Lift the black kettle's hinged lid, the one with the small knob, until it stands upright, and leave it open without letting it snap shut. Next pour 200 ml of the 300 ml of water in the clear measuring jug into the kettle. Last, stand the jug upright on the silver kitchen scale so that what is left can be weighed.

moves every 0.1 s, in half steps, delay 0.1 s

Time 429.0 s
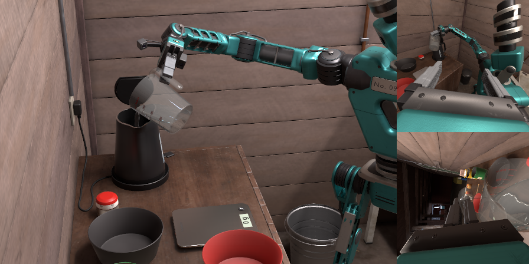C527 R473653623493524403463589524012e533664718 L624614578434529569573502569094e690665533

R495496504497500497500
R495496504497500497500
R497496503497500497500
R497494503497500497500
R497496503497500497500
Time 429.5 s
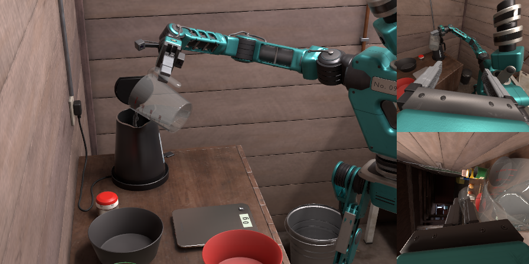C527 R472652624494521402465591522012e532665717 L624614578434529569573502569094e690665533

R497496503496500495500
R495496504
R495496504499500496500
R497494503496500495500
R497494503
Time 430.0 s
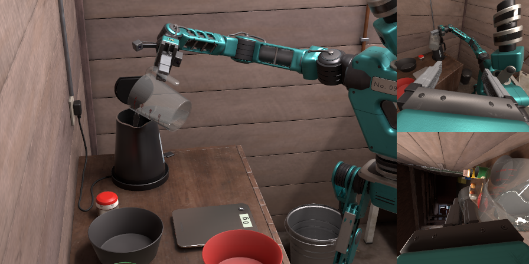C527 R470652625495519402470593520012e532665716 L624614578434528569573502569094e690665533

R495494506497500497500
R495494504497500497500
hold
hold
hold
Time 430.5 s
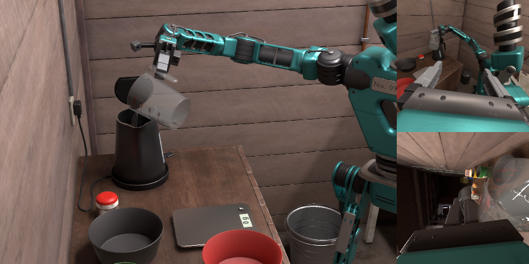C527 R469651626495517402472594517012e531665716 L624614578434528569573502569094e690665533

hold
hold
hold
hold
hold
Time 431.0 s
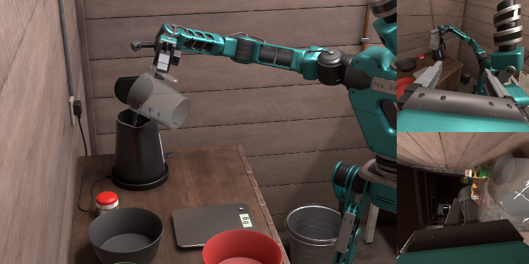C527 R469651626495517402472594517012e531665716 L624614578434528569573502569094e690665533

hold
hold
hold
R504500499
R513506494507500508500
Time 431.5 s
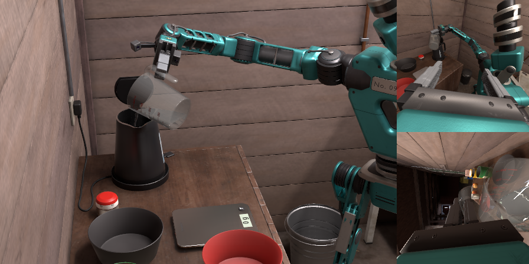C527 R469651626495517402472594517012e532665716 L624614578434528569573502569094e690665533

R522512485514500519500
R529516478517500526500
R533520477519500527500
R531526480521500527500
R527526481520500529500
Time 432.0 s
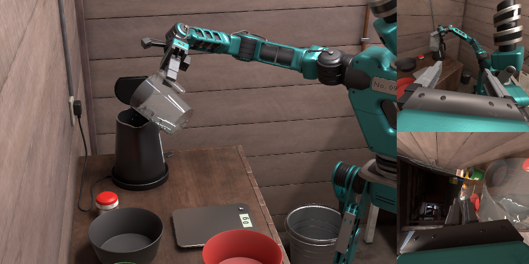C527 R476655621490530405454583531012e533664719 L624614578434529569573502569094e690665533

R527530481520500529500
R531532480522500529500
R540532473522500529500
R548534466522498531500
R555536462522498531500
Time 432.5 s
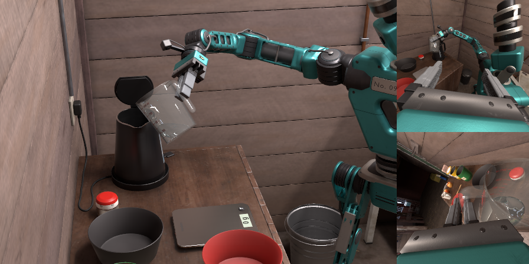C527 R485664615480544413433559546012e535663721 L624614578434529569573502569094e690665533

R555536462522500529500
R552532465519500527500
R545528469516500524500
R533520477512500519500
R520512485511500513500
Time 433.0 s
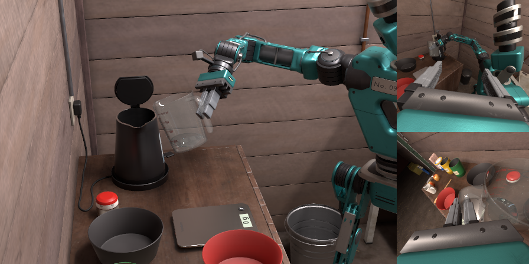C527 R498673606468552421422534553012e532665717 L624614578434529569573502569094e690665533

R510506493
hold
hold
R498498501501500502500
hold
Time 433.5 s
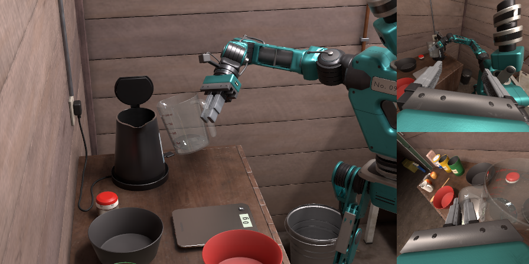C527 R501674603465554423421527555012e531666715 L624614578434529569573502569094e690665533

hold
hold
hold
hold
R501500502501500502500
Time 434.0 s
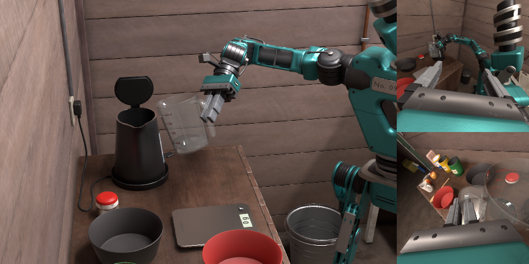C527 R500674603465554423421527555012e531666715 L624614578434528569573502569094e690665533

hold
hold
R500498500
hold
hold
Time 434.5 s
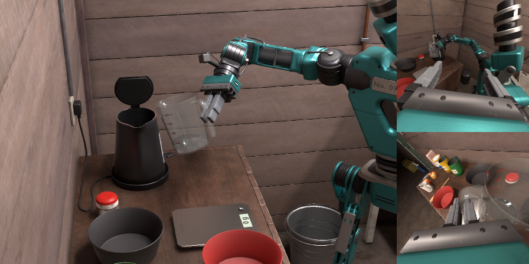C527 R501675603465554423421526555012e531666715 L624614578434528569573502569094e690665533

hold
hold
R509508489501496504500
R517518476504492507500
R527532458506490511500
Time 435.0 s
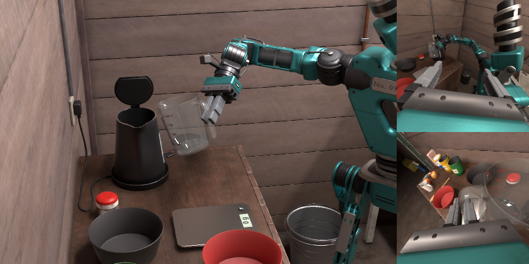C527 R502676602466554423419525553012e531666715 L624614578434529569573502569094e690665533

R533542445507486515500e478516459
R542550434508482518500e477520448
R547554429510482520500
R549558428510482518500
R547558429510480518500
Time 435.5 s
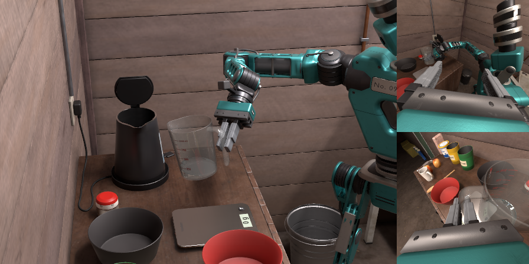C527 R512689585469555422410509542012e525672701 L624614578434529569573502569094e690665533

R543564432510480518500
R539568437507484517500
R528576457506488513500
R517580476504492507500
R508568491e505522494
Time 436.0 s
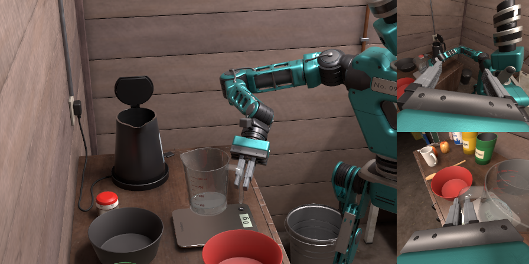C527 R522708569474557422404494528012e523683684 L624614578434529569573502569094e690665533

R502552499500500500500e504514501
R501530502499500496500
R503516501498500494500
R500508500498502494500
R500508500498502492500
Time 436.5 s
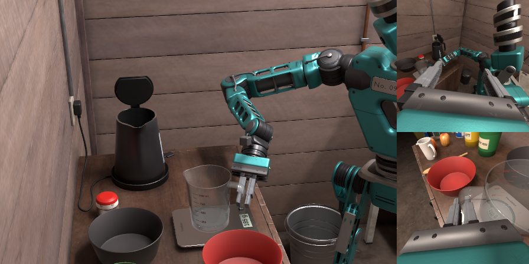C527 R523719568476557421404496527012e524687684 L624614578434528569573502569094e690665533

hold
R501504502
hold
hold
R500500500500500500500
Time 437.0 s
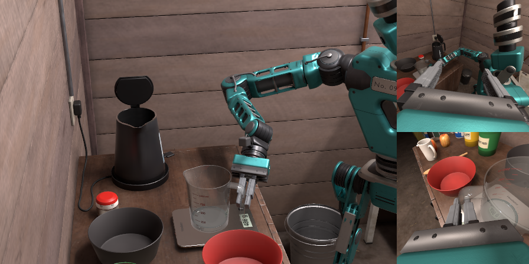C527 R523719568476556421404498527012e524688684 L624614578434528569573502569094e690665533

hold
hold
hold
R500500500501500502500
hold
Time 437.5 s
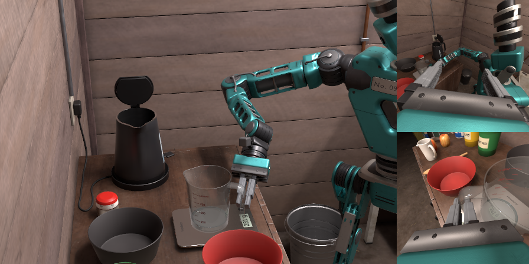C527 R523719568476556421404498527012e524688684 L624614578434528569573502569094e690665533

hold
hold
R500498500499500498516
hold
hold
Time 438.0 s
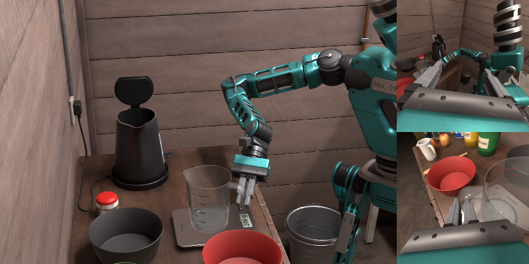C527 R523719568476556421404498527011e524688684 L624614578434528569573502569094e690665533

hold
hold
hold
R501500504
R504494513501500496500
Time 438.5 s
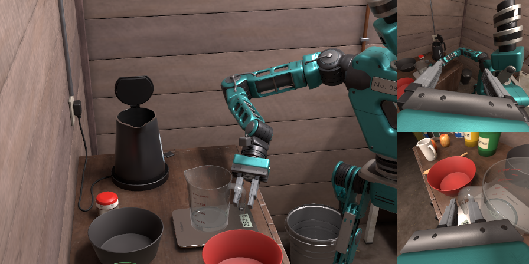C527 R523719568476556421404498527027e524688684 L624614578434528569573502569094e690665533

R508486527
R511472543
R516460556500500500540
R519446565500500500540
R520440569500500500540
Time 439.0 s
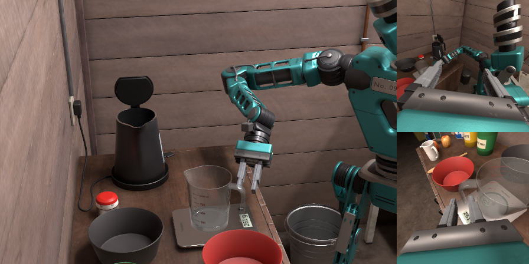C527 R526712579477557421404500527033e524683693 L624614578434528569573502569094e690665533

R517442560500500500540
R513448546500498500540
R508460531500498500539
R506474519
R502488508
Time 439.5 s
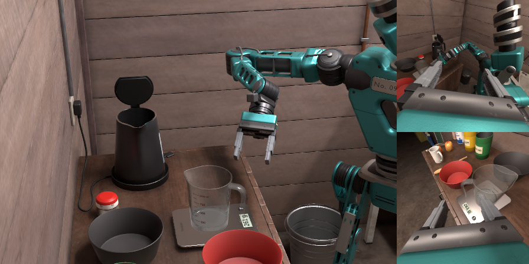C527 R530698592478556420404500527078e528673708 L624614578434528569573502569094e690665533

R501496502
hold
hold
hold
hold
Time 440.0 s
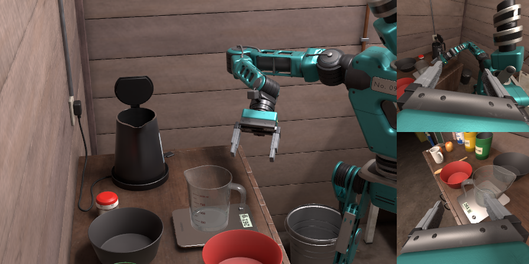C527 R530697593478556421404500527094e528672709 L624614578434528569573502569094e690665533

hold
hold
hold
hold
hold
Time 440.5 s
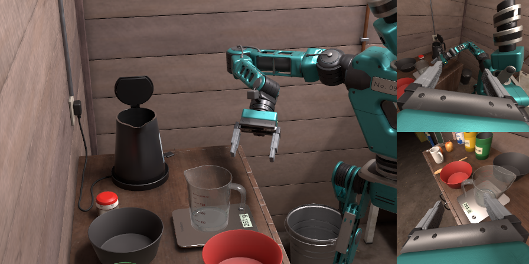C527 R530697593478556420404500527094e528672709 L624614578434528569573502569094e690665533

hold
hold
hold
hold
hold
